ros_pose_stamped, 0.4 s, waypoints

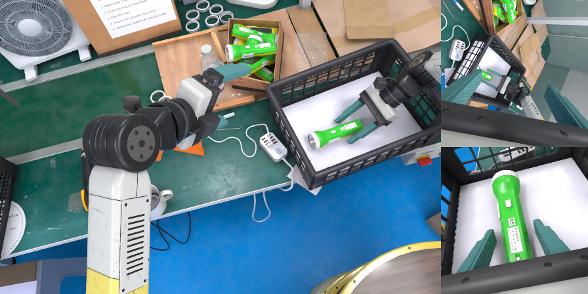R 656 -23 26, -9 71 -70, 99 12 -1, 65. L 596 305 443, 51 -61 -61, 30 -53 79, 108. Camera 234 335 976, 45 2 -89, -22 -97 -13
right_pose: {position: {x: 0.6562, y: -0.0235, z: 0.0260}, orientation: {x: -0.612, y: -0.688, z: -0.257, w: 0.294}}
right_gripper: {position: 0.0653}
left_pose: {position: {x: 0.5963, y: 0.3055, z: 0.4434}, orientation: {x: 0.858, y: 0.259, z: 0.172, w: 0.408}}
left_gripper: {position: 0.1078}

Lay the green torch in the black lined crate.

right_pose: {position: {x: 0.6562, y: -0.0256, z: 0.0454}, orientation: {x: -0.612, y: -0.689, z: -0.256, w: 0.293}}
left_pose: {position: {x: 0.5963, y: 0.3055, z: 0.4435}, orientation: {x: 0.858, y: 0.259, z: 0.172, w: 0.408}}
